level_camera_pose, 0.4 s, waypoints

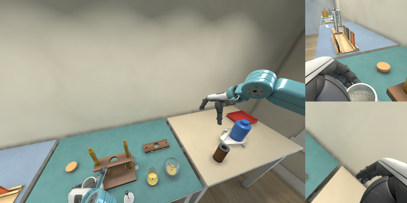R 279 315 387, 0 100 0, -27 0 96, 96, tips 15 -12 123, 21 106 124, 4 106 125. L -292 570 190, -17 79 59, 96 0 27, 51, tips 15 -12 124, 21 -78 125, 4 -79 125. Base. Camera 685, 0 53 85, 100 0 0
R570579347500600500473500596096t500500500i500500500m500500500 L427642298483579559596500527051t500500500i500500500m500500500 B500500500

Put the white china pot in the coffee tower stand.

L449643307484578560596500526036t501481497i500512498m500508498
